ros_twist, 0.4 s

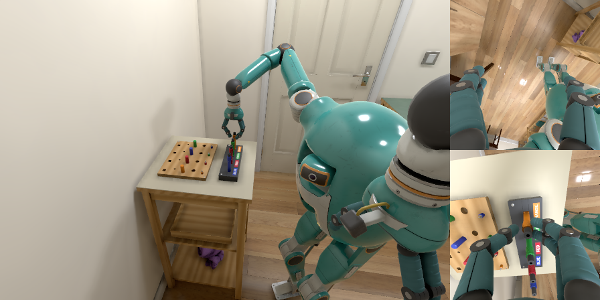R 274 -440 958, -1 1 -100, -89 45 1, 19, tips 0 -19 146, 12 17 146, -12 17 146. L 318 371 1203, 0 0 -100, 0 -100 0, 126, tips 0 75 145, 12 -74 147, -12 -74 147. Base. Camera 562 499 1525, -21 -81 -55, -97 26 -1

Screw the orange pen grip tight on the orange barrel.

right_twist: {linear: {x: -0.003, y: 0.008, z: 0.000}, angular: {x: 0.00, y: 0.00, z: 2.10}}
right_gripper: {position: 0.019}
right_thumb: {thumb_x: 0.000, thumb_y: 0.000, thumb_z: 0.000}
right_index: {index_x: 0.000, index_y: 0.000, index_z: 0.000}
right_middle: {middle_x: 0.000, middle_y: 0.000, middle_z: 0.000}
left_twist: {linear: {x: 0.000, y: 0.000, z: 0.000}, angular: {x: 0.00, y: 0.00, z: 0.00}}
left_gripper: {position: 0.126}
left_thumb: {thumb_x: 0.000, thumb_y: 0.000, thumb_z: 0.000}
left_index: {index_x: 0.000, index_y: 0.000, index_z: 0.000}
left_middle: {middle_x: 0.000, middle_y: 0.000, middle_z: 0.000}
cmd_vel: {linear: {x: 0.000, y: 0.000}, angular: {z: 0.000}}
